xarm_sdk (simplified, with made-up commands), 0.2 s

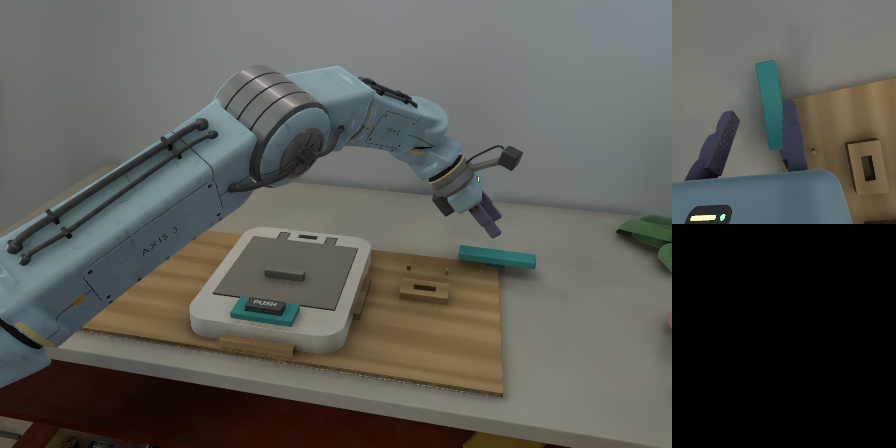R 634 -491 88, -4 -67 -74, -100 5 1, 48. Base. Camera -192 -414 507, 87 18 -46, 20 -98 1
arm.set_servo_cartesian([633.9, -490.5, 88.2, 179.4, -41.9, -92.4])
arm.set_gripper_position(563)
base.move(0.0, 0.0, 0.0)

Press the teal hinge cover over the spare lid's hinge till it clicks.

arm.set_servo_cartesian([634.2, -491.4, 87.2, 179.5, -41.9, -92.4])
arm.set_gripper_position(480)
base.move(0.0, -0.2, 0.0)
